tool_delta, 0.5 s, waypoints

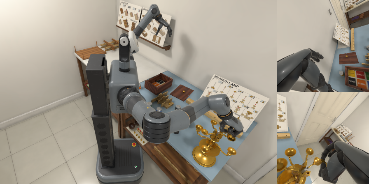R 496 656 492, 2 100 0, 93 -2 -36, 0, tips 17 35 107, 25 55 110, 6 45 64, -14 43 56. L 243 470 1383, 0 100 0, -99 0 11, 96, tips 17 13 122, 29 -106 123, 6 -107 125, -18 -107 121. Base. Camera 966, 3 63 77, 100 -5 0

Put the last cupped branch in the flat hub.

R479488541500500491501t504518490i499481486m500500500r500500500 L500500500501500500500t500500500 B500500500
